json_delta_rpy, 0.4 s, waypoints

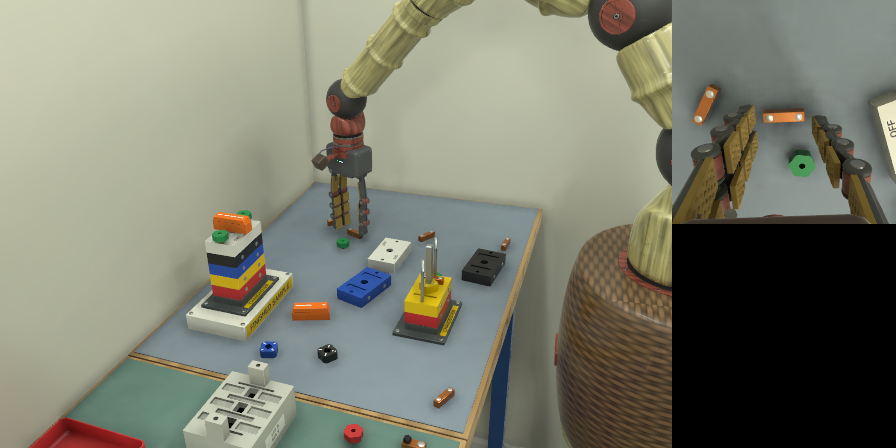R 645 -263 38, 0 0 -100, -88 47 0, 52. Camera 244 1006 705, 29 -84 -45, -95 -30 -5

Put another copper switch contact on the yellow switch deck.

{"arm": {"position": {"x": 0.0, "y": 0.3, "z": -11.3}, "rotation": {"roll": -0.2, "pitch": 0.1, "yaw": 0.4}, "grip": 0.27}}
